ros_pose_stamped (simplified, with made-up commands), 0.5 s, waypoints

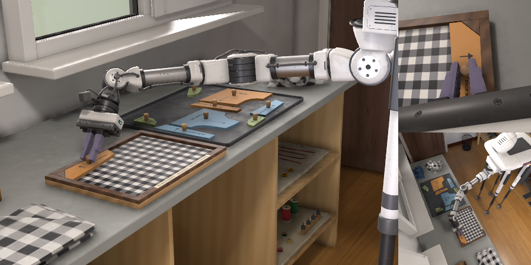R 812 490 45, -12 68 -72, 98 18 1, 14. Base. Camera -329 1658 670, 53 -78 -33, -83 -55 -3
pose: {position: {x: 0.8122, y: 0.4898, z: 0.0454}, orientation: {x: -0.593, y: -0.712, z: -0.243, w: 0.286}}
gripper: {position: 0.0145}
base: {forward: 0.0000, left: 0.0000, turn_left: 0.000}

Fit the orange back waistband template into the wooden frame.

pose: {position: {x: 0.8122, y: 0.4898, z: 0.0454}, orientation: {x: -0.593, y: -0.712, z: -0.243, w: 0.285}}
gripper: {position: 0.0285}
